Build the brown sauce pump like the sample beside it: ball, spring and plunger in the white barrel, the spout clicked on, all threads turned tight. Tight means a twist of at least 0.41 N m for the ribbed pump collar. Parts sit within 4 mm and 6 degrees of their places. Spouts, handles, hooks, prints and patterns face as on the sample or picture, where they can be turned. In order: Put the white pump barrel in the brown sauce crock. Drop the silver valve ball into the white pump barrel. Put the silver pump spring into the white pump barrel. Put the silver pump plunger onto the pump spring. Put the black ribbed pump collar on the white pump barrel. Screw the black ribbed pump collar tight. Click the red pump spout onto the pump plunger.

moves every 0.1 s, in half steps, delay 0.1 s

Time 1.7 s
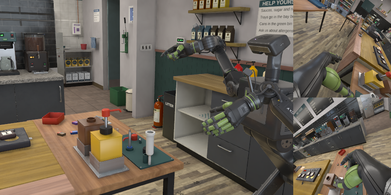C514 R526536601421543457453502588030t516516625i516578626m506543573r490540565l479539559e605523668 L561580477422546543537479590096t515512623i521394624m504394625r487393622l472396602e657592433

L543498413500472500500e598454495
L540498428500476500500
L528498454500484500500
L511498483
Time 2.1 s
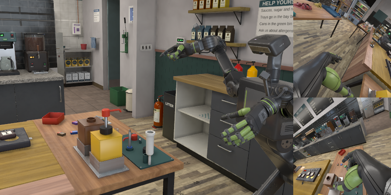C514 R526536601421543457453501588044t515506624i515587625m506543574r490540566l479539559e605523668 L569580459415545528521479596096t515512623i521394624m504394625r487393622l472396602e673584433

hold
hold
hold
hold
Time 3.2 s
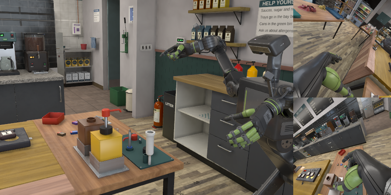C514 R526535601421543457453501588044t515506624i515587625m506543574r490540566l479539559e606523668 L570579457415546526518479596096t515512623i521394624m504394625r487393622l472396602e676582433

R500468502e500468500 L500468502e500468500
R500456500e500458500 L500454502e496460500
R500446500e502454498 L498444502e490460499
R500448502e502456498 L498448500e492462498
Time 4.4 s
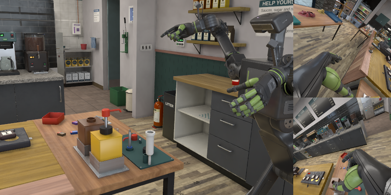C514 R526510601421543457453501588044t515506624i515587625m506543574r490540566l479539559e606498668 L570554457415546526518479596096t515512623i521394624m504394625r487393622l472396602e675558433

hold
hold
L502494500
hold
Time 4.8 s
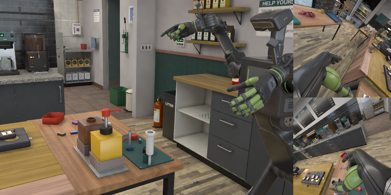C514 R526510601421543457453502588044t515506624i515587625m506543574r490540566l479539559e605497668 L570554457415546526518479596096t515512623i521394624m504394625r487393622l472396602e676555433

B500499500
B500495503
B500489507
B501482512
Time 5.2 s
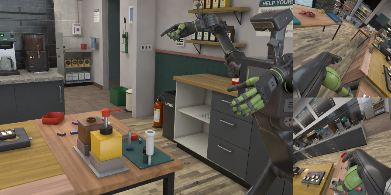C514 R526509601421543456452501588044t515506624i515587625m506543574r490540566l479539559e605497669 L571554457415546526518479596096t515512623i521394624m504394625r487393622l472396602e676555434

B502474516
B502467520
B502462523
B502457526
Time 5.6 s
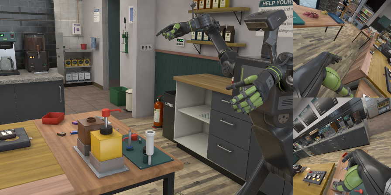C514 R518510607424543452447502585044t515506624i515587625m506543574r490540566l479539559e592497680 L572553466413546520512479597096t515512623i521394624m504394625r487393622l472396602e678556450

B503451530
B504447533
B504443535
B504440537
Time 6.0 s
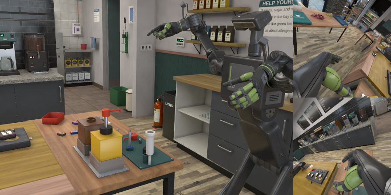C514 R508509613428543445440501580044t515506624i515587625m506543574r490540566l479539559e578497690 L573553478412545513503479598096t515512623i521394624m504394625r487393622l472396602e681556467

B504437539
B504436540
B505434541
B505434541
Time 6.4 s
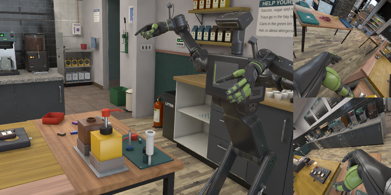C514 R492510622435543437431501572044t515506624i515587625m506543574r490540566l479539559e553497706 L573553495411546502491479597096t515512623i521394624m504394625r487393622l472396602e681556496

B505435540
B504437539
B504439538
B504442536
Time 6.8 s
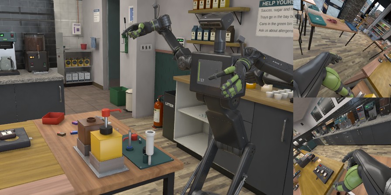C514 R474510627444543429422502563044t515506624i515587625m506543574r490540566l479539559e524497719 L571553512412546491479479596096t515512623i521394624m504394625r487393622l472396602e678555527

B504445534
B503450531
B503455528
B502460525
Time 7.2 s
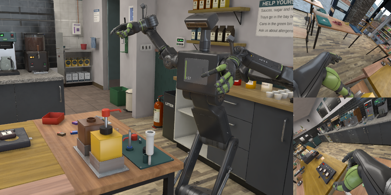C514 R457510631452543424416502554044t515506624i515587625m506543574r490540566l479539559e494497728 L566553527413546481469479593096t515512623i521394624m504394625r487393622l472396602e671555557

B502465522
B502472518
B501478513
B500485509
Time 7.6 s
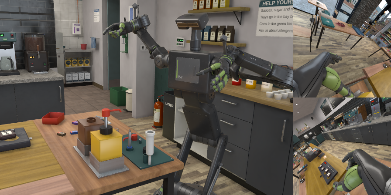C514 R450510632456543421413502549044t515506624i515587625m506543574r490540566l479539559e483497730 L564553533414546476464480591096t515512623i521394624m504394625r487393622l472396602e667555568

B500492505
hold
hold
hold
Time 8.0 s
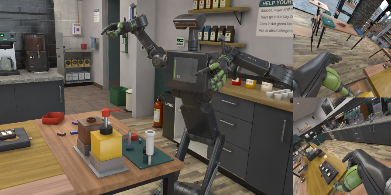C514 R448510632457543421412502548044t515506624i515587625m506543574r490540566l479539559e478496731 L564553535415546475463479590096t515512623i521394624m504394625r487393622l472396602e666555573

hold
hold
hold
hold
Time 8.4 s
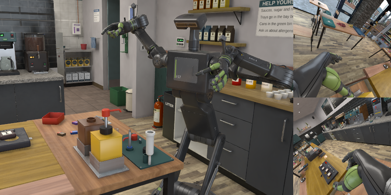C514 R449510631457543421412501548044t515506624i515587625m506543574r490540566l479539559e478497731 L564553534415546475463479590096t515512623i521394624m504394625r487393622l472396602e666555572

R500502502498500496500
R500506504493498488500
R498512506487498481500e495514516
R496516506480498473500e497516522
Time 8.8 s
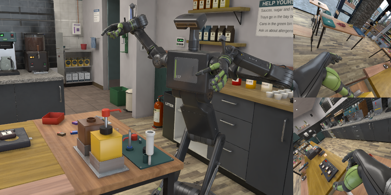C514 R449511632461542418412511547044t515506624i515587625m506543574r490540566l479539559e477498733 L564553534414546475463479590096t515512623i521394624m504394625r487393622l472396602e666555572

R496518506476496465500e493524526
R500522506470496458500e490532529
R504522504463494450500e488540533
R510520501457494442500e484548535
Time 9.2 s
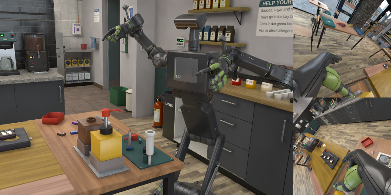C514 R449516632476532408421548538044t515506624i515587625m506543574r490540566l479539559e475505739 L564553535415546475463479590096t515512623i521394624m504394625r487393622l472396602e666555572

R514514497452494435500e482554533
R520506495448492425500e480562531
R524492493441490417500e477570527
R526478491437490411500e475576523
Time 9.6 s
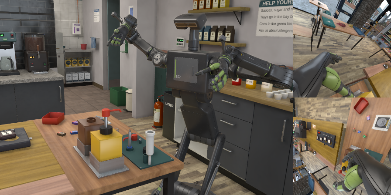C514 R453517630490506401454588510044t515506624i515587625m506543574r490540566l479539559e472515744 L564553535415546475463479590096t515512623i521394624m504394625r487393622l472396602e666555572

R524466493437490403500e473580514
R518452495434486396500e472586510
R510440499434484390500e470590498
R498434506435480381500e467594488
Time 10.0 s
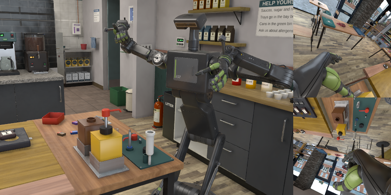C514 R457506629485465407529588462044t515506624i515587625m506543574r490540566l479539559e467532748 L564553535415546475463479590096t515512623i521394624m504394625r487393622l472396602e666555572

R482432509439474375500e466594474
R468434508443468373500e462590462
R454448503449464371500
R446462493455458368500
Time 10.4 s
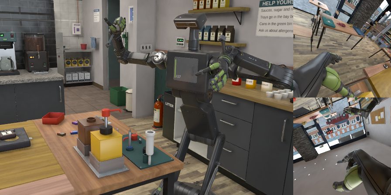C514 R451492631459454421588504452044t515506624i515587625m506543574r490540566l479539559e460551743 L564553535415546475463479590096t515512623i521394624m504394625r487393622l472396602e666555572

R445480479461452368500
R448496459471448369500
R458514436479444373500
R475530415489442378500e478540401
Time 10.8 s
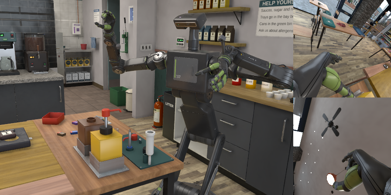C514 R439490624454481413553416491044t515506624i515587625m506543574r490540566l479539559e453567727 L564553535415546475463479590096t515512623i521394624m504394625r487393622l472396602e666555572

R496548392499442382500
R519566371514444387500
R544582359526448396500
R564602358539458410500
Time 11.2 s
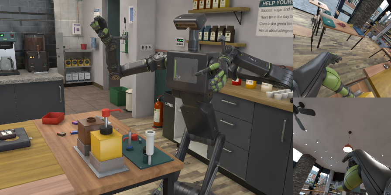C514 R443507593498515401461409486044t515506624i515587625m506543574r490540566l479539559e449574699 L564553534415546475463479590096t515512623i521394624m504394625r487393622l472396602e665556572

R577616370548466425500
R580624391555474443500
R581628411558480459500
R576624434556486471500
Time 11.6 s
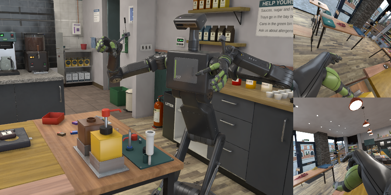C514 R459531570530542414434444450044t515506624i515587625m506543574r490540566l479539559e450574684 L564553534415546475463479590096t515512623i521394624m504394625r487393622l472396602e666556572

R572618454555490479500e513492447
R564606470549492485500e512490457
R555592483544492492500e512492461
R548580491540494494500e512494465
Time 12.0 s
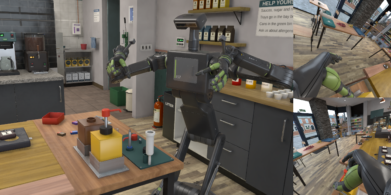C514 R476558561544566439433479429044t515506624i515587625m506543574r490540566l479539559e453573672 L564553534415546475463479590096t515512623i521394624m504394625r487393622l472396602e666555572

R538564500532494496500
R528546502524496499500
R520532505518498499500
R512518505510498499500
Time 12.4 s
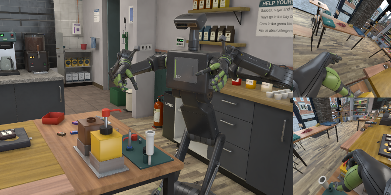C514 R484572561547577457435497424044t515506624i515587625m506543574r490540566l479539559e456572666 L564553534415546475463479590096t515512623i521394624m504394625r487393622l472396602e666555573

R504506504504498500500
hold
hold
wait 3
R498496504
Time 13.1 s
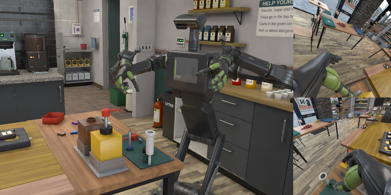C514 R485574561548578460436500423044t515506624i515587625m506543574r490540566l479539559e456572665 L564553534415546475463479590096t515512623i521394624m504394625r487393622l472396602e666555573

hold
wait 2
R506508498t500504500i500497500
R512522491t501514500i501487500m500500498r500500498l500500499
R523544479t501507500i501493500m500500499r500500499l501500500
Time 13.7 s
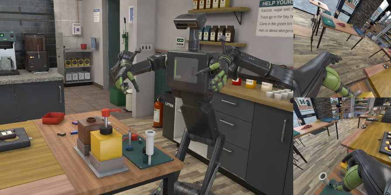C514 R486576560548578460436500424037t515511625i515582625m506543574r490540565l479539559e457574664 L564553534415546475463479590096t515512623i521394624m504394625r487393622l472396602e666555573

R532564466t500498500i500502500m500500501r500500501l500500501
R538578460l500500501
R540582458e532534470
R540578460t500498500e533532472
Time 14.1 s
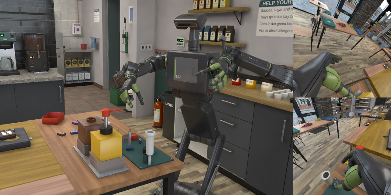C514 R494592551548578460436500423039t515510625i515584625m506543574r490540566l479539560e463581658 L564553534415546475463479590096t515512623i521394624m504394625r487393622l472396602e666555572

R534568466i500501500e533530474
R525550477
R515530487
R506512496
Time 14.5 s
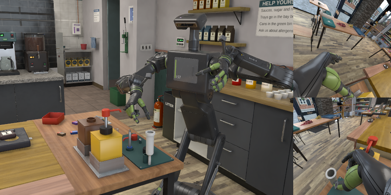C514 R500604545548578460436500423040t515509625i515585625m506543574r490540566l479539560e469586654 L564553534415546475463479590096t515512623i521394624m504394625r487393622l472396602e666556572

hold
hold
R500496504
R502498502
R508508498
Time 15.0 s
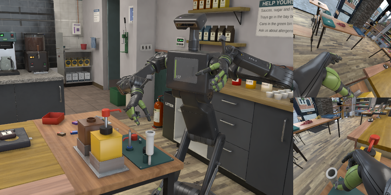C514 R500605545548578460436500423040t515509625i515585625m506543574r490540566l479539560e469587654 L564553534415546475463479590096t515512623i521394624m504394625r487393622l472396602e666556572

R516520491
R525534483
R531542478t500504500i500495500
R525536483
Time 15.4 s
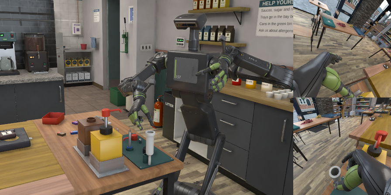C514 R504611541548578460436500423040t515509625i515585625m506543574r490540566l479539560e472589652 L564553534415546475463479590096t515512623i521394624m504394625r487393622l472396602e666556572

R515524489t500504500i500495500
R508510496t500503500i500495500
Rt500503500i500495500
Rt500504500i500495500
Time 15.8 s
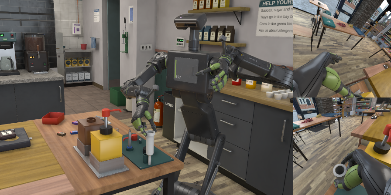C514 R507616539548578460436500423031t515514625i515577626m506543574r490540566l479539560e476592650 L564553534415546475463479590096t515512623i521394624m504394625r487393622l472396602e666556572

Rt500504500i500495500
Rt500504500i500495500
Rt500501500i500498500
Rt500506499i500494499m500500499r500500499l500500499
Rt501513498i501488497m500500497r500500497l500500497
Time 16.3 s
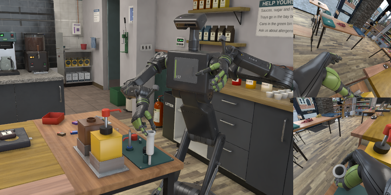C514 R507616539548578460436500423027t515517625i515573626m506543574r490540566l479539560e476592650 L564553534415546475463479590096t515512623i521394624m504394625r487393622l472396602e666556572

Rt501518497i502483496m500500497l501500497
Rm500500497r500500497
R500494504t501519496i502482496m500500497r500500497l501501498
R500484504t501518496m500500497r500500497l500500498
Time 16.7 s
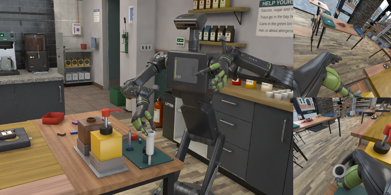C514 R507616539548578460436500423024t515518625i515572625m506543571r490540563l479539557e476592650 L564553534415546475463479590096t515512623i521394624m504394625r487393622l472396602e666556572

R500466502m500500497r500500497l500500498
R498440502m500500497r500500497l500500498e489468487
R496416506500502500500e483458487
R483410521500504500500m500500497r500501498l500501498
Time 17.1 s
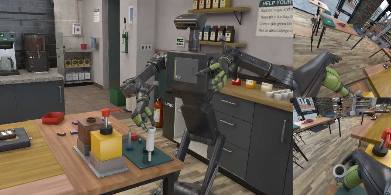C514 R507606539548578459435500424024t515519624i515572625m506543567r491540559l479540554e474586648 L564553534415546475463479590096t515512623i521394624m504394625r487393622l472396602e666556572

R466414538500506500500
R453420551500508500500
R445422557500510500500m500501498r499501499l500501499
R441424557500510500500
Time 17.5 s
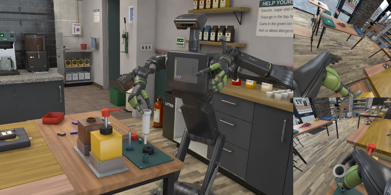C514 R501590545546578457432500427024t515519624i515572625m506543564r491541558l479541552e468581651 L564553534414546475463479590096t515512623i521394624m504394625r487393622l472396602e666556572

R439426557500510500500e460464538
R431434558500510500500m500501500r500501499e460464542
R423442556500512500500e464470544
R415454553500512500500e470478544
